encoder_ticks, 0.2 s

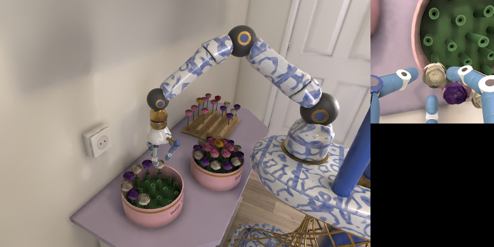R joints -8 51 31 87 -30 50 -1, 528 252 140, 0 1 -100, 65 76 1, 43, tips 0 -29 146, 26 15 147, -25 14 146. Torso joints 583. Base. Camera 96 815 725, 43 -74 -52, -86 -51 3
1957,2628,2397,3035,1701,2622,2039,43,0,-29,146,26,15,147,-25,14,146,583,0,0,2048

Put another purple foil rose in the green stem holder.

2011,2573,2405,3095,1719,2616,2020,44,0,-30,147,26,15,147,-26,15,146,583,0,0,2048
